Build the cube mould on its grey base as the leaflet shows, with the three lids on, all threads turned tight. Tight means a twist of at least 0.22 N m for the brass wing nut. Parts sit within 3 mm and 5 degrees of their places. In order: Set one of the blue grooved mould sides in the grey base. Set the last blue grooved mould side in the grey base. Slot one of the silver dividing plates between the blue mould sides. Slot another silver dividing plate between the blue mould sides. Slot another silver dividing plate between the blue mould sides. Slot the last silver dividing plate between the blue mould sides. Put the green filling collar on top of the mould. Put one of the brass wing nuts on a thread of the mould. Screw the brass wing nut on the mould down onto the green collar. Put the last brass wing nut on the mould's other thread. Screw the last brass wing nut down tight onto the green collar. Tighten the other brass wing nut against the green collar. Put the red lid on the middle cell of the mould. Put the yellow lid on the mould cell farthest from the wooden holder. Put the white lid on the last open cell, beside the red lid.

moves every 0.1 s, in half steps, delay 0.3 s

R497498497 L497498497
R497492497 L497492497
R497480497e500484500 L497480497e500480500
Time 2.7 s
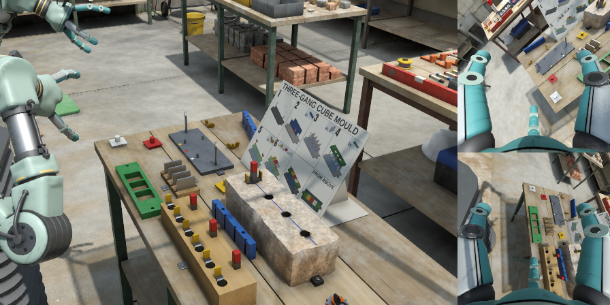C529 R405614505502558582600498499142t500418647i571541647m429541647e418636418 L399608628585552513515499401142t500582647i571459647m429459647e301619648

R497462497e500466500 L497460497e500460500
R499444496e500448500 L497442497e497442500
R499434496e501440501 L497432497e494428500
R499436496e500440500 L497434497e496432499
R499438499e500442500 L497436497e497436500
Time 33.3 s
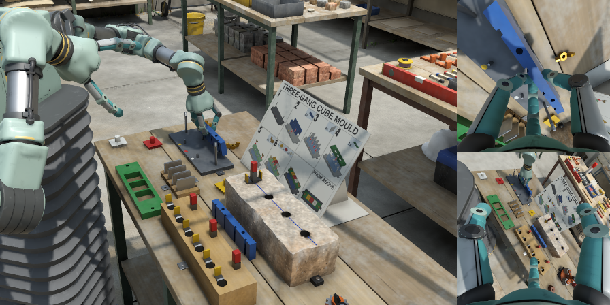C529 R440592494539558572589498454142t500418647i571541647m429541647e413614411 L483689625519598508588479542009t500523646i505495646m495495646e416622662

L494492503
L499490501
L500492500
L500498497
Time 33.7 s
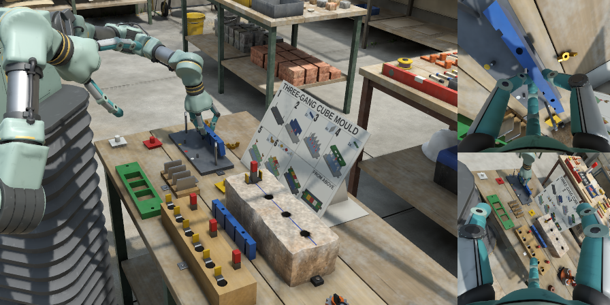C529 R440592494538558572589498454142t500418647i571541647m429541647e413614411 L482690625518598508588480542009t500523646i505495646m495495646e415621663

L500502497
L499504499
L496504499
hold
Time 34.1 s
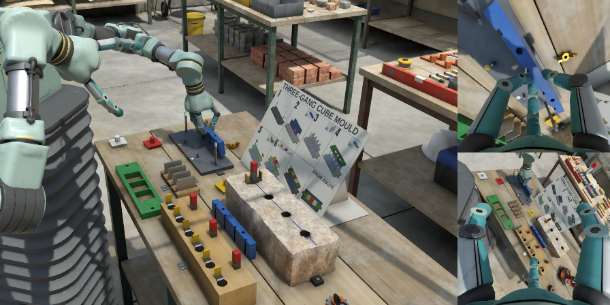C529 R440592494538558572589498454142t500418647i571541647m429541647e413614411 L483689626519598508588480542009t500523646i505495646m495495646e415621663

hold
hold
L494502500
hold
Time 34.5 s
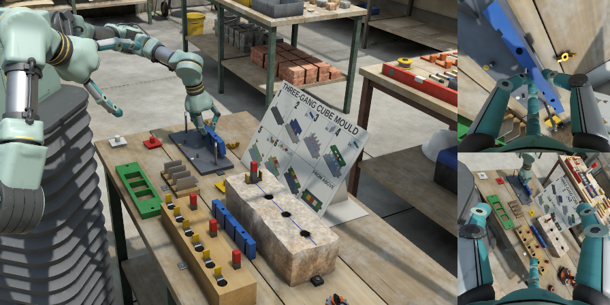C529 R440592494539558572589498454142t500418647i571541647m429541647e413614411 L483689626519598508588479542009t500523646i505495646m495495646e415621663

L493500501
L494498503
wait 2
L497500500
hold
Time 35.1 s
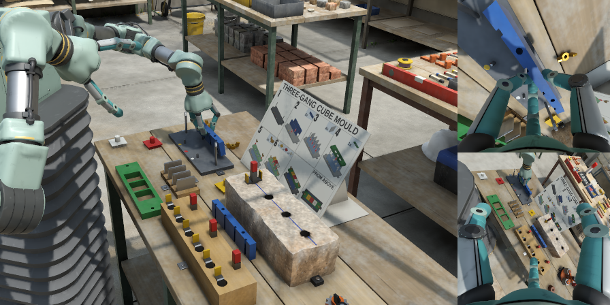C529 R440592494538558572589498454142t500418647i571541647m429541647e413614411 L482689626519598508588479542009t500523646i505495646m495495646e415621663

hold
L499498501
L497496503
hold
L497498500
L496500499
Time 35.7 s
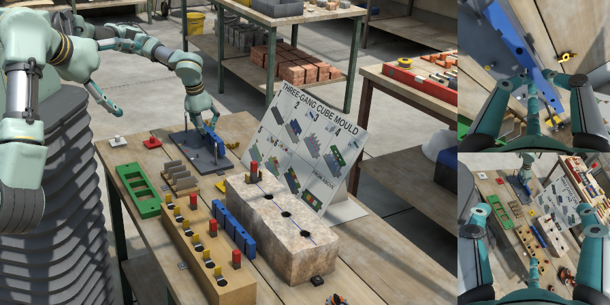C529 R440592494539558572589498454142t500418647i571541647m429541647e413614411 L482689626519598508588480542009t500523646i505495646m495495646e415621663

hold
L497500500
L499498501
L500498503
L501496504
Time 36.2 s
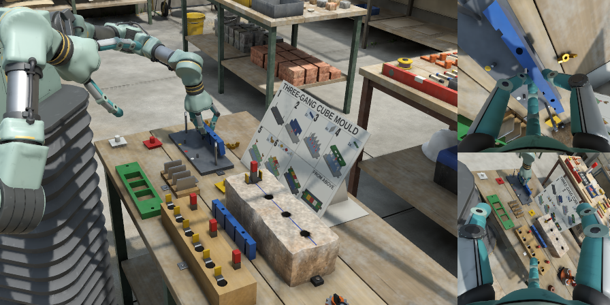C529 R440592494538558572589498454142t500418647i571541647m429541647e413614411 L482689626519598508588480542009t500523646i505495646m495495646e415621663

L501494504
hold
L500494503
L500492503
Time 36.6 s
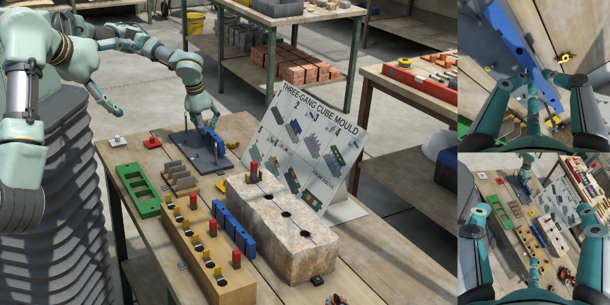C529 R440592494538558572589498454142t500418647i571541647m429541647e413614411 L482689626519598508588480542009t500523646i505495646m495495646e415621663

L500494500
L500492497
hold
L499494496
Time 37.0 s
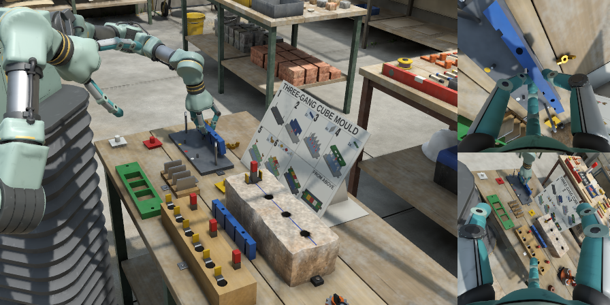C529 R440592494538558572589498454142t500418647i571541647m429541647e413614411 L483689627518598508588480542009t500523646i505495646m495495646e415620663

L499498499
L499500499
L497502500
L496504499
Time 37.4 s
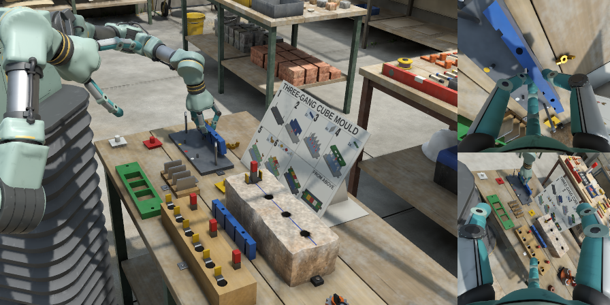C529 R440592494538558572589498454142t500418647i571541647m429541647e413614411 L483689627518598508588480542009t500523646i505495646m495495646e415621663

hold
L494500497
L496498499
hold
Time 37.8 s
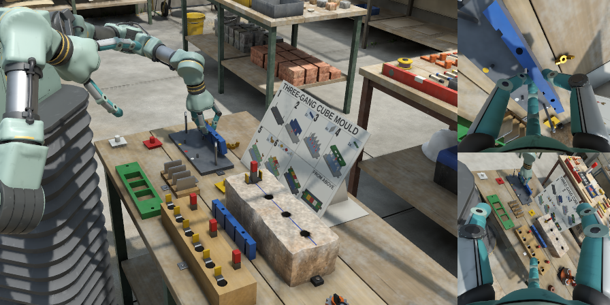C529 R440592494539558572589498454142t500418647i571541647m429541647e413614411 L484689627519598508588479542009t500523646i505495646m495495646e415621663

L497496497
L499494496
L499496496
L501494496
hold
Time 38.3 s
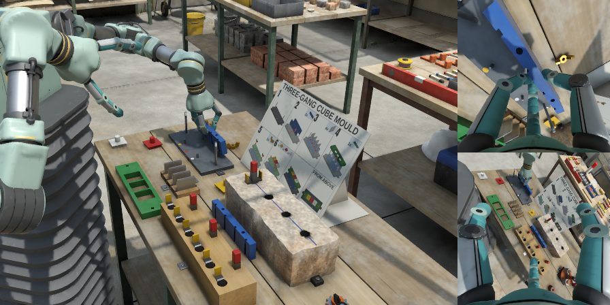C529 R440592494538558572589498454142t500418647i571541647m429541647e413614411 L484689627519598508588480542009t500523646i505495646m495495646e415621663

L499496496
L499498496
L499498499
L497500500
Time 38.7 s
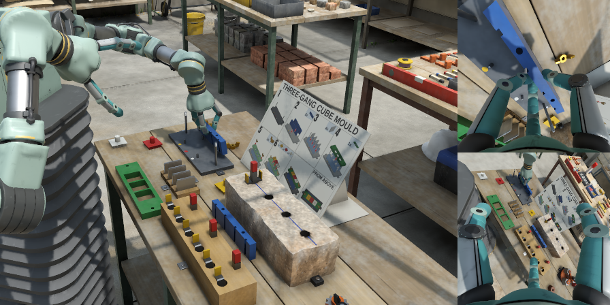C529 R440592494538558572589498454142t500418647i571541647m429541647e413614411 L484689626519598508588480542009t500523646i505495646m495495646e416621662

L496500499
L496496499
L497492497
L497494497
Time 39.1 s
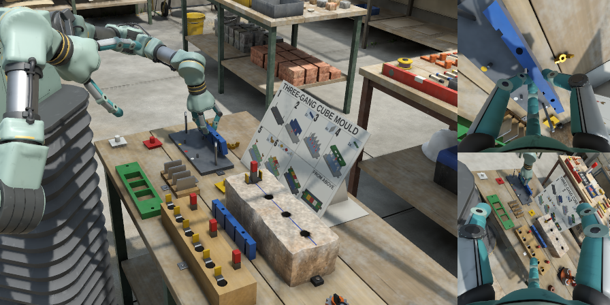C529 R440592494539558572589498454142t500418647i571541647m429541647e413614411 L484689626519598508588480542009t500523646i505495646m495495646e416622662

L499498499
L499502499
L497506500
L496506499499502499500
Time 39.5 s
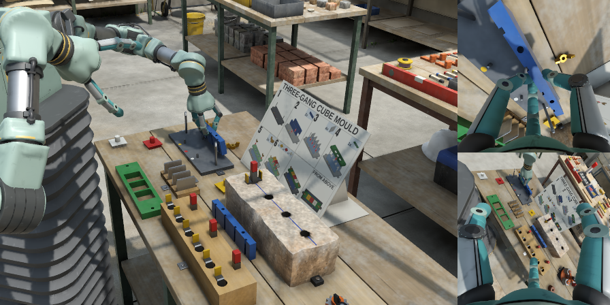C529 R440592494538558572589498454142t500418647i571541647m429541647e413614411 L484690626519598508588480542009t500523646i505495646m495495646e416622662

L496504499
L496506499
hold
L496508499499500499500
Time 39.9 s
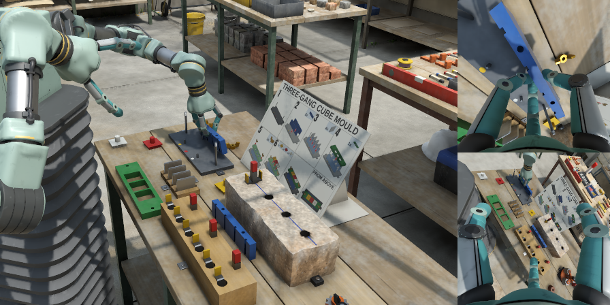C529 R440592494539558572589498454142t500418647i571541647m429541647e413614411 L484691626519598507588480542009t500523646i505495646m495495646e416622662

hold
hold
L496506499499500499500
L497496500500500500500
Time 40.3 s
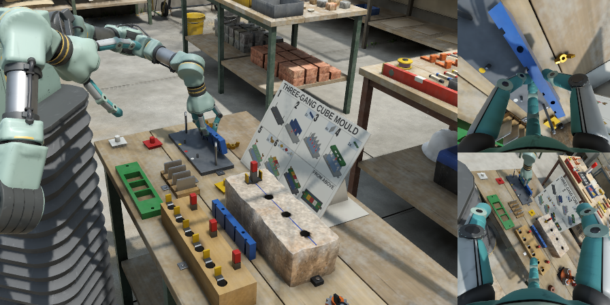C529 R440592494539558572589498454142t500418647i571541647m429541647e413614411 L484691626520598507589479542009t500523646i505495646m495495646e415622662

hold
hold
L499496499
hold
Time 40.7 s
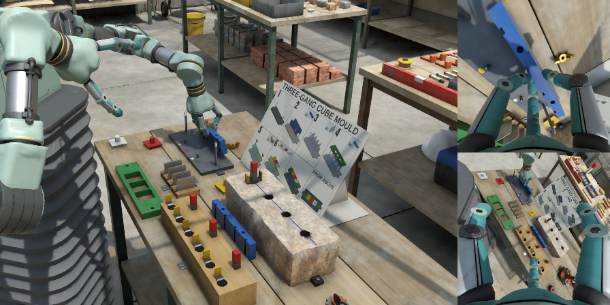C529 R440592494539558572589498454142t500418647i571541647m429541647e413614411 L484691626522597506588478542009t500523646i505495646m495495646e415622663

hold
L497492500
L497488500
L497482500
L499478499
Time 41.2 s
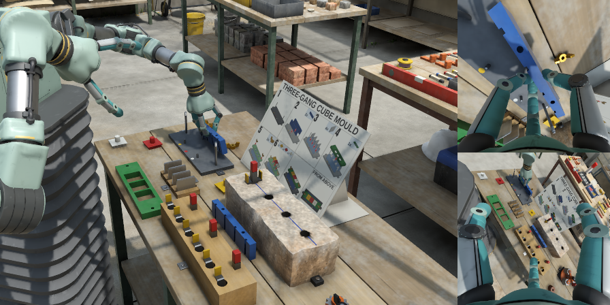C529 R440592494538558572589498454142t500418647i571541647m429541647e413614411 L484691626521598506588479541009t500523646i505495646m495495646e415622663

L499476499
L497478497
L496478499
L496480499
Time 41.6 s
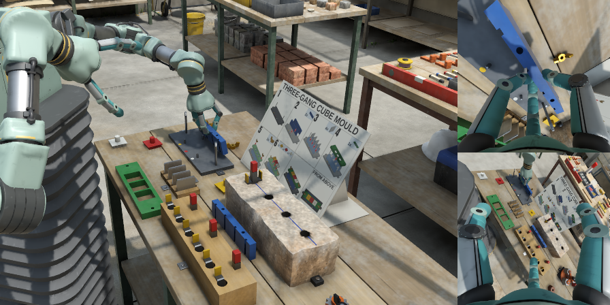C529 R440592494538558572589498454142t500418647i571541647m429541647e413614411 L485689626521598506588479542009t500523646i505495646m495495646e415621663

L497480500
L497484500
hold
hold
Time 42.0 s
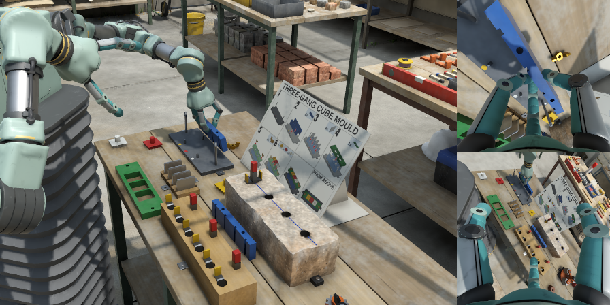C529 R440592494538558572589498454142t500418647i571541647m429541647e413614411 L484686626521598506588479541009t500523646i505495646m495495646e415619663

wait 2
L494498497501498501500
L492502497504496504500
L490506496504496504500
L493506496
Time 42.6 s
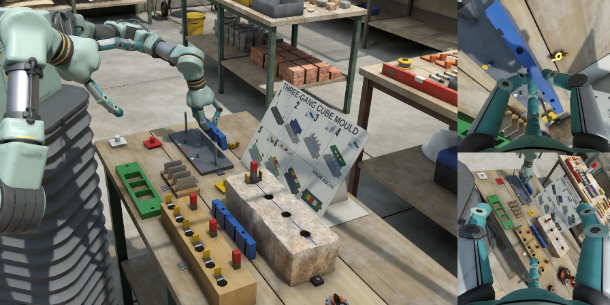C529 R440592494538558572589498454142t500418647i571541647m429541647e413614411 L485686626521598506588479541009t500523646i505495646m495495646e415619664

L494508497501498501500
L496508499
L496510499
L496508499
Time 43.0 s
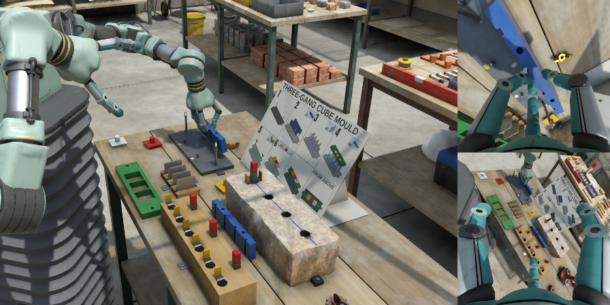C529 R440592494538558572589498454142t500418647i571541647m429541647e413614411 L484687626518598508588480543009t500523646i505495646m495495646e416620663

L496508499
L496512499
L496516499
L497494500500500500500
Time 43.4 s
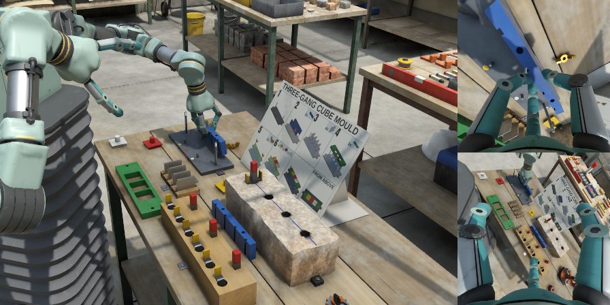C529 R440592494539558572589498454142t500418647i571541647m429541647e413614411 L484689626518598509588480543009t500523646i505495646m495495646e416622662

hold
hold
hold
hold
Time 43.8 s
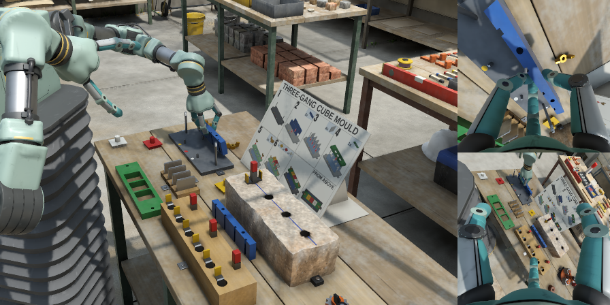C529 R440592494539558572589498454142t500418647i571541647m429541647e413614411 L484689626519598509588479543009t500523646i505495646m495495646e416622662

L494496497
hold
L496492499
L496486499
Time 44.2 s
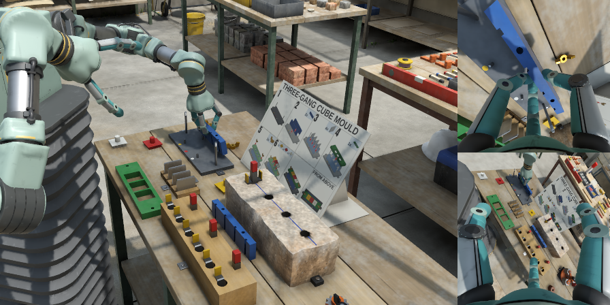C529 R440592494538558572589498454142t500418647i571541647m429541647e413614411 L484689626518598509588480543009t500523646i505495646m495495646e416621662

L497482500
L499478499500500500500
L499478499
L497482497
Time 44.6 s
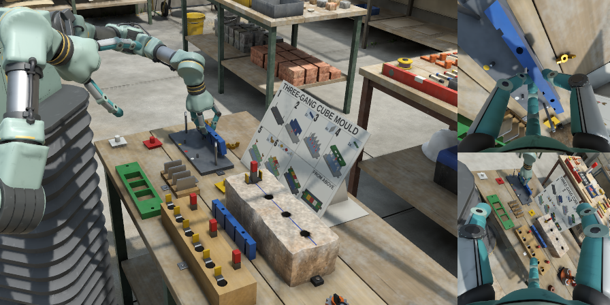C529 R440592494538558572589498454142t500418647i571541647m429541647e413614411 L483689626518598509588480543009t500523646i505495646m495495646e416621662

L496486499
hold
L497492500
hold
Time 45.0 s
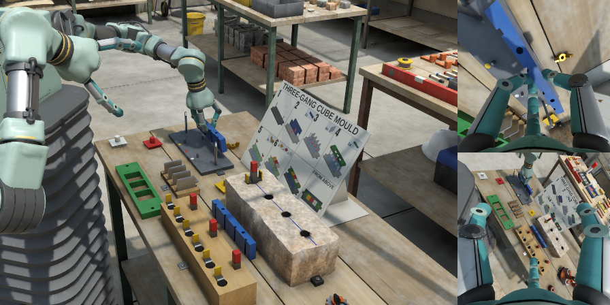C529 R440592494538558572589498454142t500418647i571541647m429541647e413614411 L483687626517598509588481543009t500523646i505495646m495495646e417620663

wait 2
L499494499499500504500
L499496499496500510500
L499496499493500515500
L497498500491500517500
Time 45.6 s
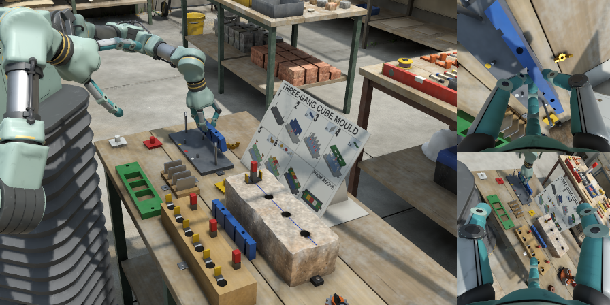C529 R440592494538558572589498454142t500418647i571541647m429541647e413614411 L483686626517598509588481543009t500523646i505495646m495495646e416620663

L499496499491502514500
L496496499494502511500
hold
hold
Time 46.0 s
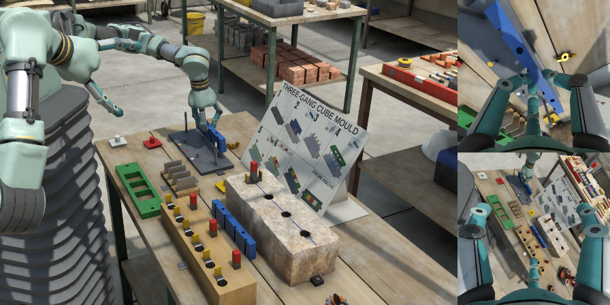C529 R440592494538558572589498454142t500418647i571541647m429541647e413614411 L484687626510599505589489544009t500523646i505495646m495495646e418621662

hold
hold
L499496499
L496502499500498500500
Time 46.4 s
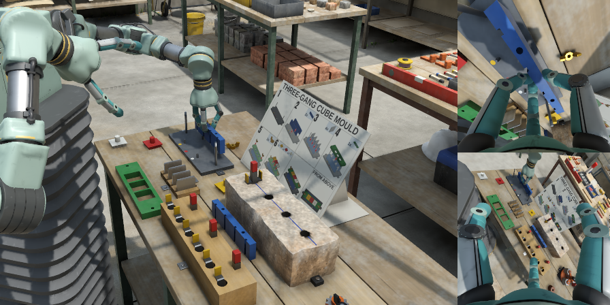C529 R440592494538558572589498454142t500418647i571541647m429541647e413614411 L483687626505600502590495543009t500523646i505495646m495495646e420621661

L496506499501498501500
L496508499
L496508499
L496508499
L496510499
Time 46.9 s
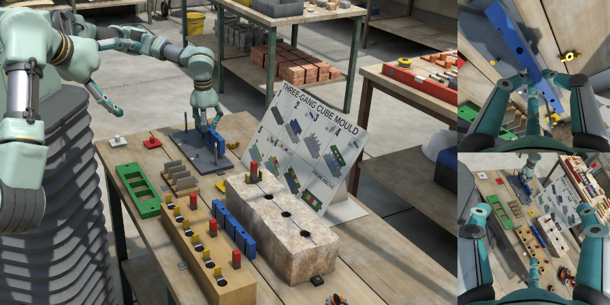C529 R440592494538558572589498454142t500418647i571541647m429541647e413614411 L483688626505600502590495544009t500523646i505495646m495495646e420622660

L496508499
L496510499
L496508499
L496506499
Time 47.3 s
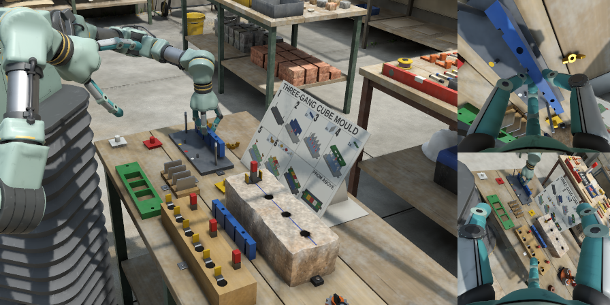C529 R440592494538558572589498454142t500418647i571541647m429541647e413614411 L483690626504600503590495544009t500523646i505495646m495495646e420623660

L497502500
hold
hold
hold
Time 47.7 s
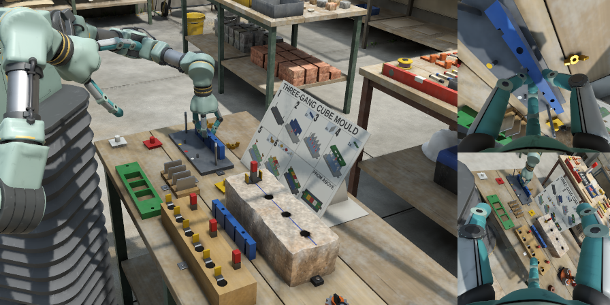C529 R440592494538558572589498454142t500418647i571541647m429541647e413614411 L483693626504600503590495544009t500523646i505495646m495495646e420624660

hold
L496498499t500484493i481513485m519513485
L496496499t500496499i495503497m505503497
Lt500501500i501500500m499500500
L496492499t500502500i502499500m498499500
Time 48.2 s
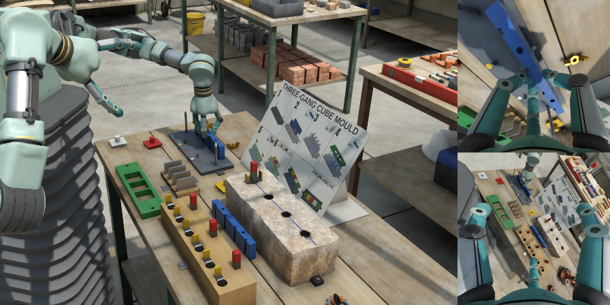C529 R440592494538558572589498454142t500418647i571541647m429541647e413614411 L483693626504600503590495544009t500523646i505495646m495495646e420624659

L499478499t500503499i502499499m498499499
L499460499t500504500i505497500m495497500
L496446493t500511500i517491500m483491500
L492444483501502499500t500508500m483492500
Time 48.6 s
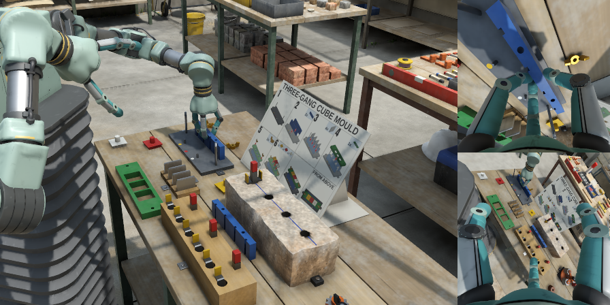C529 R440592494538558572589498454142t500418647i571541647m429541647e413614411 L483693626504600503590495544015t500527646i507494647m493494647e420624660

L485446456501510496500t500503500
L480450427504522493500t500497500i506498500
L474454392506544489500t500494500
L470458365509564483500t500494500
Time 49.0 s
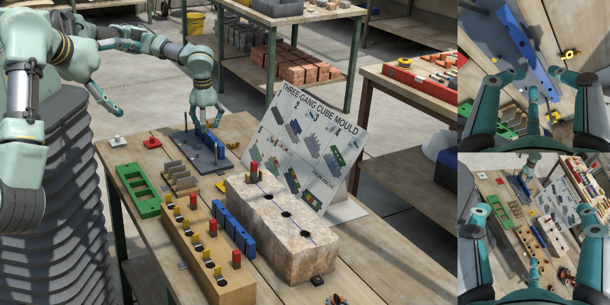C529 R440592494538558572589498454142t500418647i571541647m429541647e413614411 L483685625505600503590494543042t500536646i521487646m478487646e420621661

L472466355509586483500
L477472355510600485500
L487478365512608489500
L493482374513610493500e578504436
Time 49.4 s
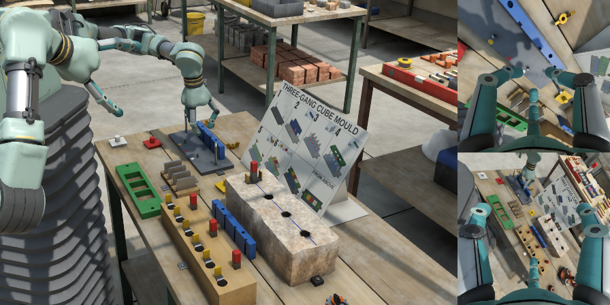C529 R440592494538558572589498454142t500418647i571541647m429541647e413614411 L479678607513599505597486518043t500529646i525486646m475485646e424621658

L499486381514610495500
L502488387516610493500
L506490391516610490500
L511492393517608489500e568484429
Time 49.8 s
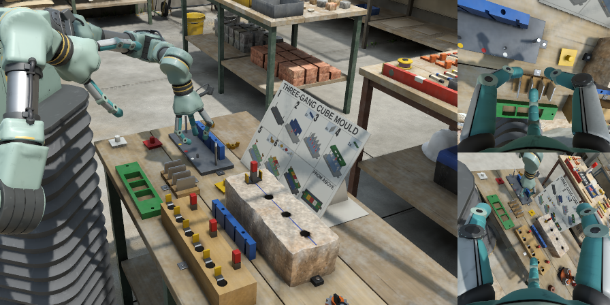C529 R440592494538558572589498454142t500418647i571541647m429541647e413614411 L477674584521598501588481457042t500528646i525486646m475485646e436624649

L516494396519608490500e568474426
L519496396520608492500
L526496394523608492500
L529498392524608493500
